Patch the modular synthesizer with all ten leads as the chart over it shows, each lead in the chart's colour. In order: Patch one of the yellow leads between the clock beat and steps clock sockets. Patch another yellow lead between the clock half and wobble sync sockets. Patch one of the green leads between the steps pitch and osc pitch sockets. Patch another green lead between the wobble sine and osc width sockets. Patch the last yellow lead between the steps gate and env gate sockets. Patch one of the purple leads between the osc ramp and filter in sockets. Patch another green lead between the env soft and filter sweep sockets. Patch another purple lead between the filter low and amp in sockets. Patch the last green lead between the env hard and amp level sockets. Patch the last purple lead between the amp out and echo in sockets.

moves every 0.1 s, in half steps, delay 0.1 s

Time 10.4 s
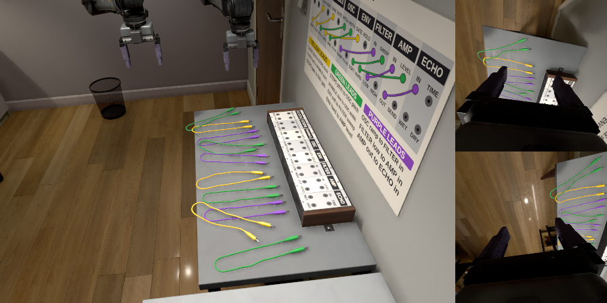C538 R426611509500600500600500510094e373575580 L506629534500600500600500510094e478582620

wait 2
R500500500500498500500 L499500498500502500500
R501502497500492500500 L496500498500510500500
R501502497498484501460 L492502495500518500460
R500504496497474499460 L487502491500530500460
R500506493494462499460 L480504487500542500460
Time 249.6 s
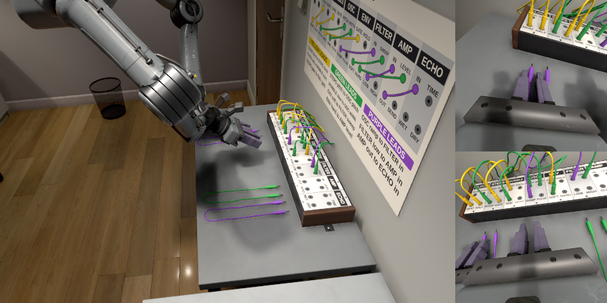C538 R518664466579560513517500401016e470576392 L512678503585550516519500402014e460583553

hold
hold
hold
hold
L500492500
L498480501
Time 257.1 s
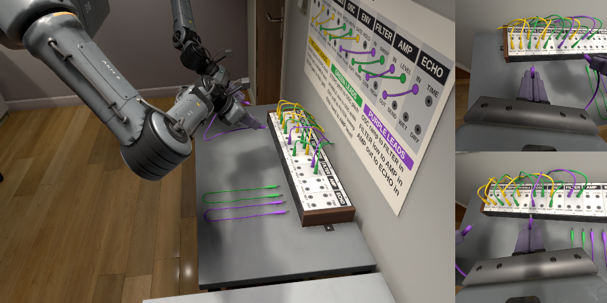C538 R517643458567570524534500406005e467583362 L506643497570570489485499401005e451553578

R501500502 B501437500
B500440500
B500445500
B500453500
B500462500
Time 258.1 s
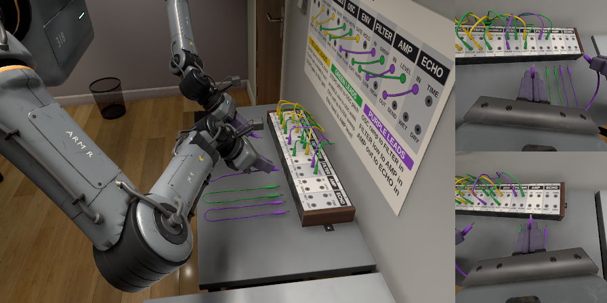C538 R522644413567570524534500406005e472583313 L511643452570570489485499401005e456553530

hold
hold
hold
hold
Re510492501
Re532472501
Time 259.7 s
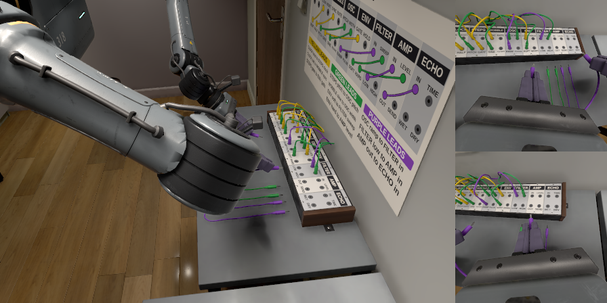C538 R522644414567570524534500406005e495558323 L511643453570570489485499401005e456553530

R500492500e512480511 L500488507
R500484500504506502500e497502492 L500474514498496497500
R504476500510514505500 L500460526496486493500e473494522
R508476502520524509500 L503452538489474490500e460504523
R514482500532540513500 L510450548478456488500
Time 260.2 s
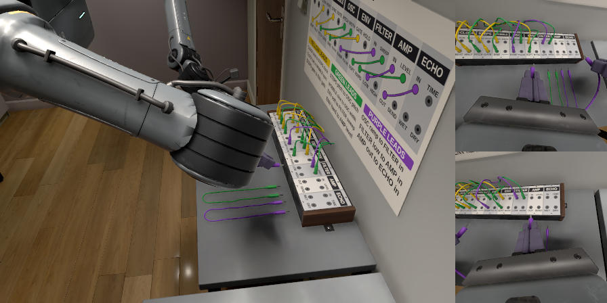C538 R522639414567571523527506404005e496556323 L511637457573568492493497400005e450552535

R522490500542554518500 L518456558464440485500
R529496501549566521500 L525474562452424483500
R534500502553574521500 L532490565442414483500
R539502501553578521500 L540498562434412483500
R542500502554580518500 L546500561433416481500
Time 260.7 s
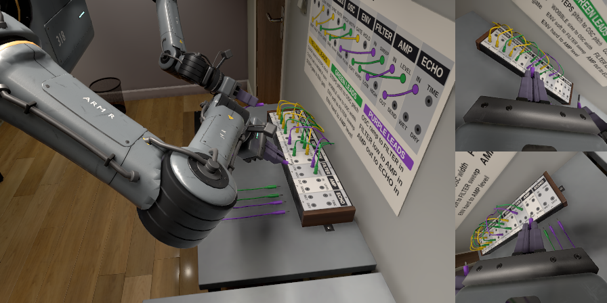C538 R529638414565574517473543414005e485572319 L516629472579559515545460420005e446557535

R544500503554582518500 L549502561432422479500
R544498503553582516500 L550502556433432476500
R542500502552582514500 L553500549433440474500
R542498502551584510500 L554498537435444473500
R542498502550586508500 L556498524434446471500
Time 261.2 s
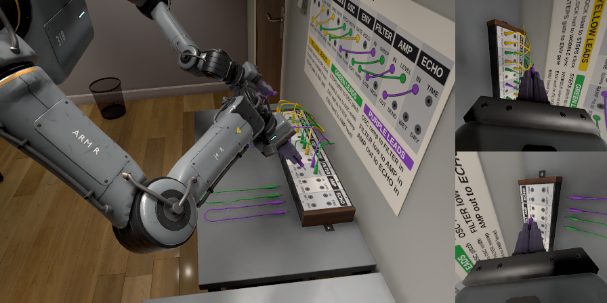C538 R540638414560580506421560489005e471589329 L530629488574559531561421503005e435568534

R543498504549586509500 L557498516434448471500
R540500508549586509500 L559498510434448471500
R538500511548586505500 L559498507434448471500
R537498517546586502500 L555498505433448474500
R531498523543582501500 L555498505434448478500
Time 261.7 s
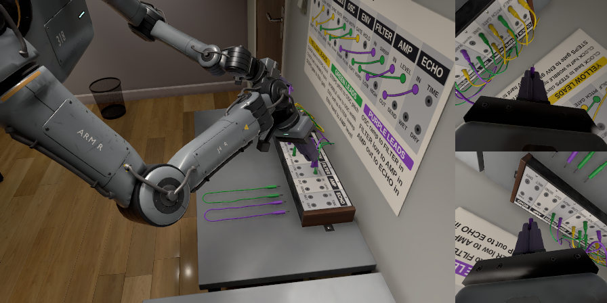C538 R552639416553585496452534581005e467593349 L547629492574559532514440579005e430587518

R524502527539572501500 L551500506434450485500
R517512527531558500500 L543504501432454494500
R510526522521540499500 L533504500437462505500
R505538516513524499500 L523506499446474516500
R504548510506512498500e497498518 L516504499460488523500
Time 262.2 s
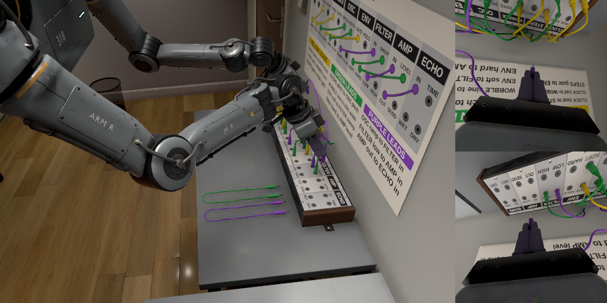C538 R557642422549587493502507600005e468591362 L558630492566571523474492596005e433599496

R500552504 L506504498473500524500
R500548500 L501502497485508521500
R498540501 L499502498494510516500
R498526501 L500500500498506508500
R500512500 L500498500500502504500
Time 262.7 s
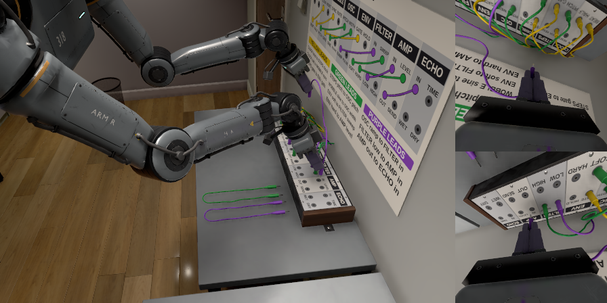C538 R558655423549587492508504600005e467590366 L560631492550586505473510596005e445599478

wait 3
R500500500
hold
hold
R499500503
hold
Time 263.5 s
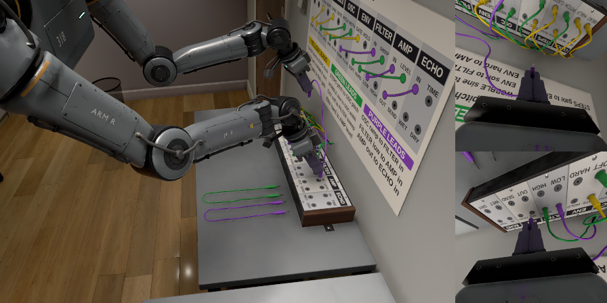C538 R557657423549587493507504600005e467590367 L560631492549587505474509596005e446599478

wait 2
R501500502
R499502503
R499504503
R498508504501500502500
R499508503
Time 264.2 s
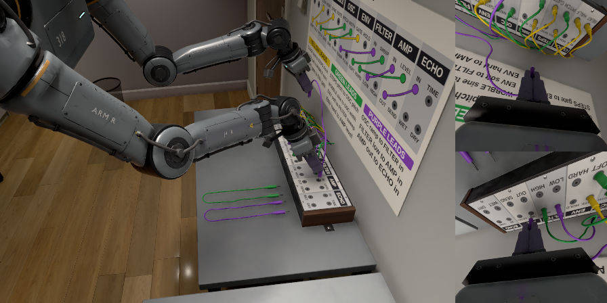C538 R557658424549587493508504600005e467590368 L560631492549587505474509596005e446599478

R500508500
R500506500
R500504500
hold
hold
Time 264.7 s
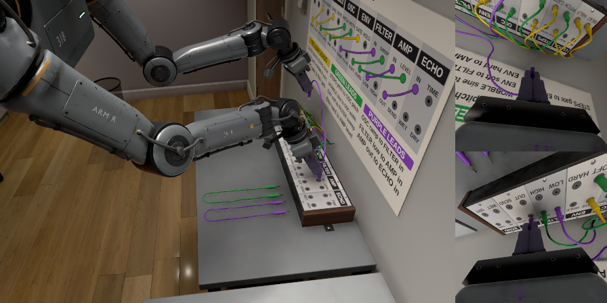C538 R557659424549587493508504600005e467590368 L560631492549587505474509596005e446599478

R500508500
R499512498
R495518496
R493524493
R488530489
R486534485
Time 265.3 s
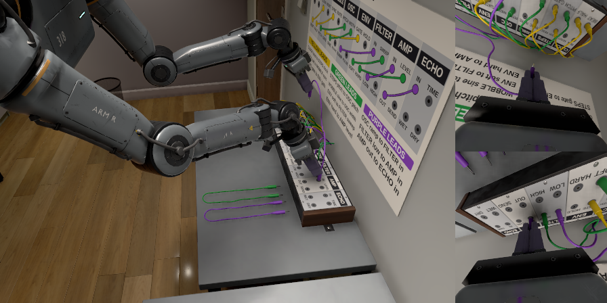C538 R557661424550587493507503600005e466590369 L560631492549587505474509596005e446598478

R485534484
R483538480
R481540481
R482538483
R486528485496502509500
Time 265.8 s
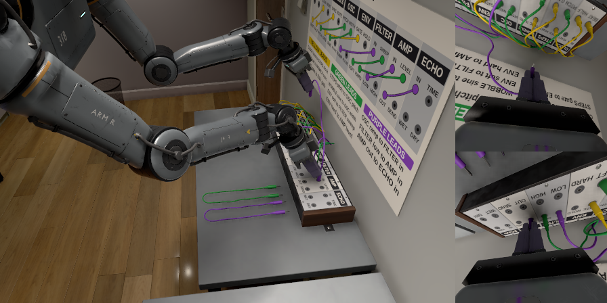C538 R557662424553585495507502600005e465591367 L561631492549587505474509596005e446598478

R492518491
R495508496 L494502499
R500498500
R501496502
hold
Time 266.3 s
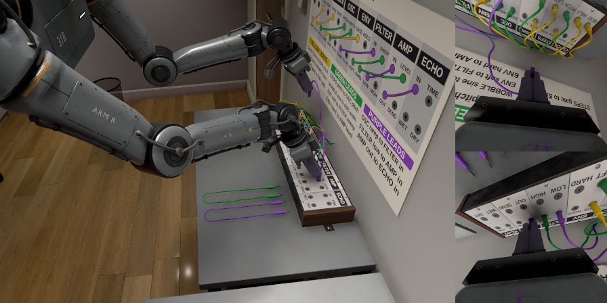C538 R557662424549587493508504600005e466590369 L560631492549587505474509596005e446599478

hold
R503500501500500500511
R501502502
hold
R500502500
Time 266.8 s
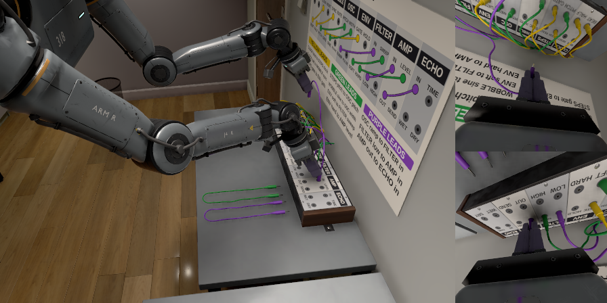C538 R557662424548587493508504600005e467589370 L560631492549587505474509596005e446599478

hold
R497496499
R489480502
R481466503
R475458502
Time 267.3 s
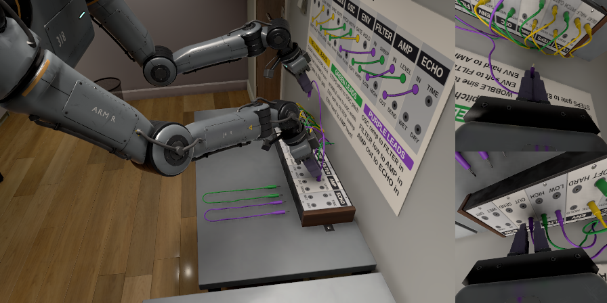C538 R556660424549587493508504600016e466590368 L560631492549587505474509596005e446599478

R473454503
R478454500497496499500 L500500496
R483456496494486499500 L501500487500498500500
R490466485488468500500 L503500472500492500500
R493476471480448498500 L505500456500488500500
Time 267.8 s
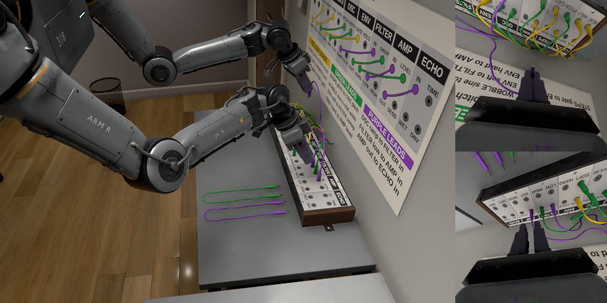C538 R550647424550587494503506600016e464594360 L560631490549587505473509596005e446599478

R491488456472426497500 L506500435500482500500
R486496448465408494500 L508500416500476500500
R480498439459402488500 L510500401500474500500
R476498437459406484500e482498390 L510500396500472500500
R474500436458414482500 L511500394500472500500
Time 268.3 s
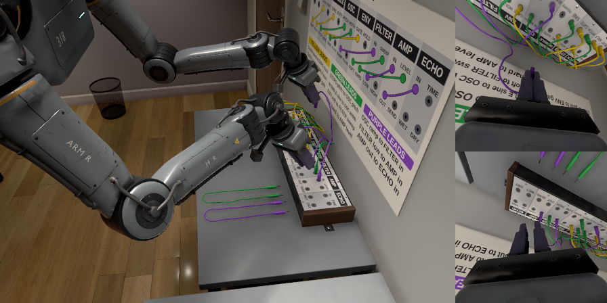C538 R546643412554584507438534570016e459598338 L562631471546587515455509589005e449597479

R473500435457420480500 L509500395500472500500
R471498433456428479500 L501500405500474500500
R471498433454434477500 L492500420501478502500
R471500436452438476500 L473500439499486503500
R471500440452440476500 L455500455498490501500
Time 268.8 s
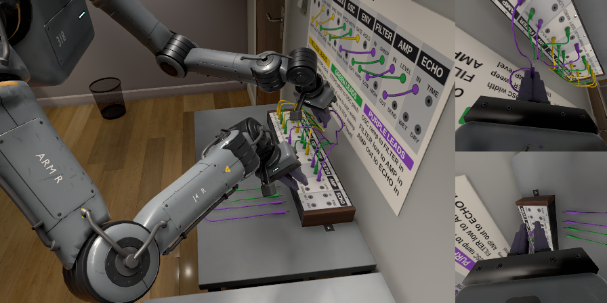C538 R538643392563576516425565484016e463583302 L562631443541587527433508574005e462589471

R470500453450440477500 L441508474
R467498464449440476500 L439518487500498500500
R467498478446442475500 L449536494
R467500485446444475500 L463552495
R470508493444444476500 L480562498
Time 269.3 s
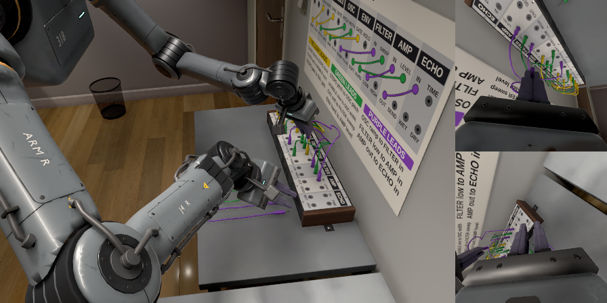C538 R530642382570570517463556426016e468569292 L549635437540587528430509571005e456593476

R471518495442446475500 L493568500
R476528499446452478500 L497566499
R480534498453460482500 L500558500500500500500
R487536499465472487500 L500544500
R493532500476484492500 L499528498
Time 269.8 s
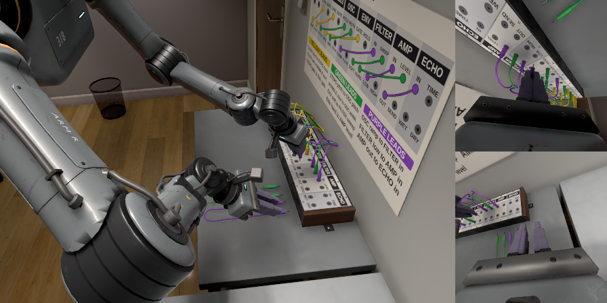C538 R522648380575563518513513402016e477565297 L546653437539587529430508571005e452596472

R494522499485494495500 L500514500
R497512499
R500506500500502500500
L500500500
hold
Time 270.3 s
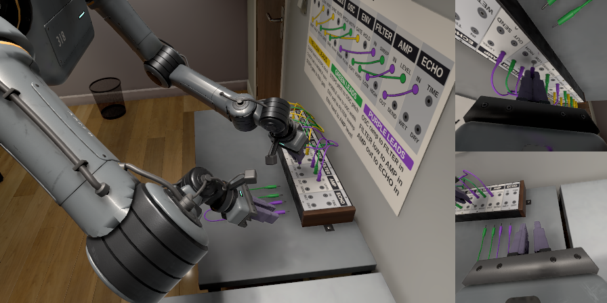C538 R521653380577562516520500402016e479568302 L546657437539587528430508571005e451596471

hold
hold
L500502500e503498508
L499506498
R500500500 L500508500501502502500
L499510498
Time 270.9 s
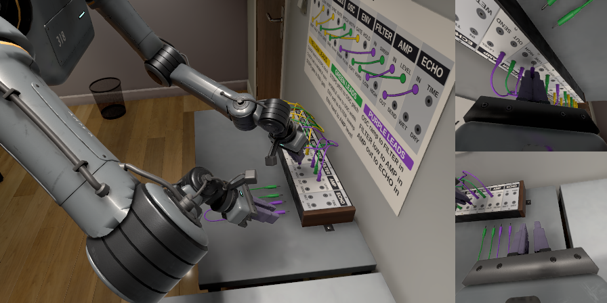C538 R521653380577562516520500402016e479568302 L546658437539588528431508572005e452596471

L500510500
hold
L498506501
hold
hold
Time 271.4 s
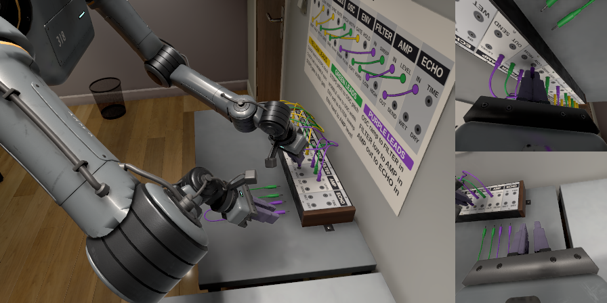C538 R521653380577562516520500402016e479568302 L546659437539587529431508572005e452596471

hold
L498508501
L498512501
L497516502
L492520503
L489526505
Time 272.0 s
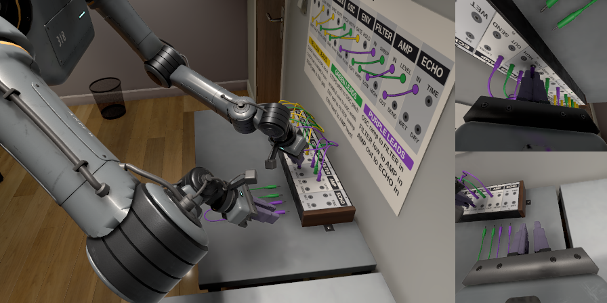C538 R522653380577562516520500402016e479568302 L546661437540587529431508572005e451596471

L485532507
L484530508
L481532512
hold
L483532511
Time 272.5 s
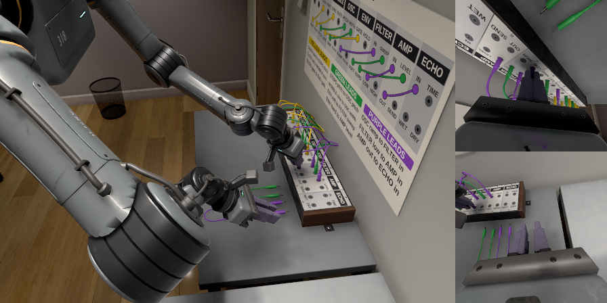C538 R522653380577562516520500402016e479568302 L546662437542586528432510572005e450597471

L487524509500498507500
L492516505
L497508502
L501500502
L501498502
hold
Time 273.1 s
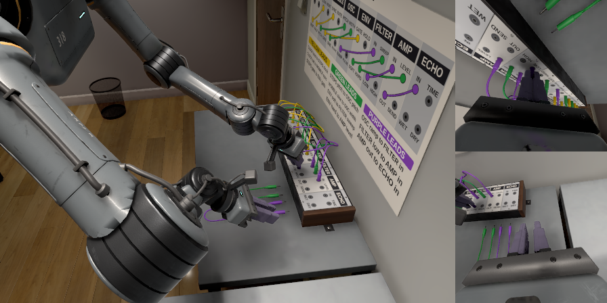C538 R521653380577562516520500402016e479568302 L546662437540587528431508572005e451597470

hold
L500500500500500500511
L500502500
hold
L500504500
hold
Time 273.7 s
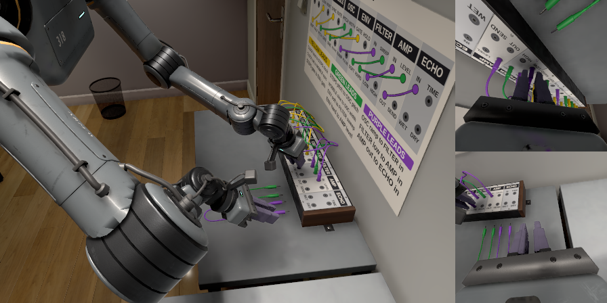C538 R521653380577562516520500402016e479568302 L546662437539588528431508572016e451596470

L500498500
L496490498
L491480494
L486470490
L483462487
